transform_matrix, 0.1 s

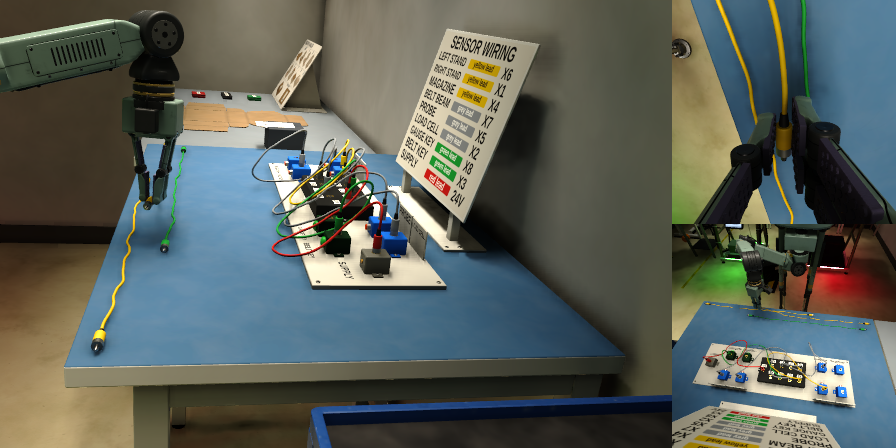R 643 -195 80, -1 -6 -100, 98 -21 0, 11. Base. Camera 715 -1257 397, 21 92 -32, 98 -19 9
matrix: 0.207 0.978 -0.015 0.643 0.976 -0.208 -0.061 -0.195 -0.063 -0.002 -0.998 0.080; gripper: 0.011
base: 0.000 0.000 0.000

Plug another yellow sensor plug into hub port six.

matrix: 0.398 0.917 0.022 0.677 0.916 -0.399 0.046 -0.167 0.051 0.002 -0.999 0.111; gripper: 0.000
